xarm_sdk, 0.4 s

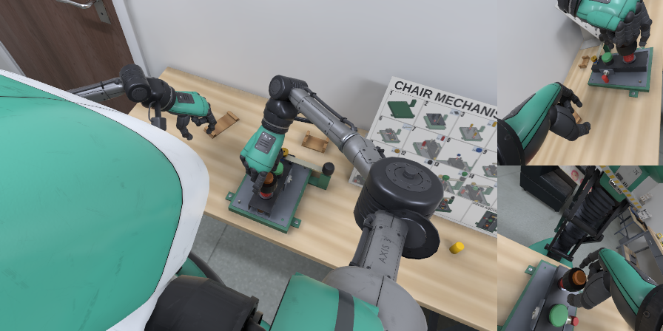R 405 -24 951, 1 0 -100, -99 15 -1, 41, tips 15 9 125, 15 85 126, 6 44 67, -10 42 60, -21 40 54. L 456 179 962, 0 -1 -100, -71 70 0, 21, tips 15 -21 124, 15 -72 125, 6 -44 75, -10 -40 66, -21 -39 60. Base. Camera 9 -166 1664, 49 23 -84, 41 -91 -1
right.set_servo_cartesian([404.7, -24.3, 951.4, -179.5, 0.0, -98.5])
right.set_gripper_position(359)
right.move_thumb(14.9, 8.8, 124.7)
right.move_index(14.8, 84.7, 125.7)
right.move_middle(6.4, 44.0, 67.2)
right.move_ring(-9.8, 41.6, 59.5)
right.move_little(-21.4, 40.0, 53.9)
left.set_servo_cartesian([456.0, 179.1, 961.5, -179.7, -0.2, -134.5])
left.set_gripper_position(190)
left.move_thumb(15.1, -21.3, 124.2)
left.move_index(15.2, -71.8, 125.1)
left.move_middle(6.3, -43.6, 74.7)
left.move_ring(-9.8, -39.8, 66.3)
left.move_little(-21.4, -39.5, 60.0)
base.move(0.0, 0.0, 0.0)

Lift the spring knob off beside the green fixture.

right.set_servo_cartesian([406.8, -26.1, 951.4, -180.1, 0.3, -148.9])
right.set_gripper_position(362)
right.move_thumb(14.8, 7.7, 124.6)
right.move_index(14.8, 85.6, 125.6)
right.move_middle(6.4, 43.3, 73.6)
right.move_ring(-9.8, 39.6, 64.3)
right.move_little(-21.5, 40.0, 56.7)
left.set_servo_cartesian([456.1, 178.7, 961.8, -179.8, -0.2, -134.5])
left.set_gripper_position(192)
left.move_thumb(15.3, -21.2, 124.0)
left.move_index(15.1, -72.1, 125.2)
left.move_middle(6.2, -43.6, 74.8)
left.move_ring(-9.9, -40.3, 65.6)
left.move_little(-20.9, -39.2, 59.2)
base.move(0.1, 0.0, 0.0)
